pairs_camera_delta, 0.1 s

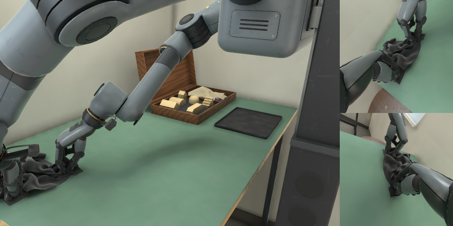R -267 150 807, -5 93 35, -97 5 -26, 0, tips 19 57 119, 25 65 124, 6 42 120, -13 40 63. L -366 190 686, -2 94 34, 33 33 -89, 0, tips 18 -52 121, 25 -60 124, 6 -40 120, -13 -40 63. Base. Camera 1224, 4 -94 -34

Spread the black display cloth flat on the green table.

R: position x=+0 y=+1 z=+0 rotation rx=+0.0 ry=+0.0 rz=-0.1 thumb thumb_x=+2 thumb_y=+14 thumb_z=-8 index index_x=+0 index_y=-10 index_z=-3 middle middle_x=+0 middle_y=-6 middle_z=-4 ring ring_x=+0 ring_y=+0 ring_z=-2 | L: position x=-1 y=+1 z=+1 rotation rx=-0.1 ry=+0.0 rz=+0.0 thumb thumb_x=+3 thumb_y=-20 thumb_z=-11 index index_x=-1 index_y=+12 index_z=-4 middle middle_x=+0 middle_y=+5 middle_z=-3 ring ring_x=+0 ring_y=+0 ring_z=-3 | base forward=+0 left=+0 turn_left=+0.0
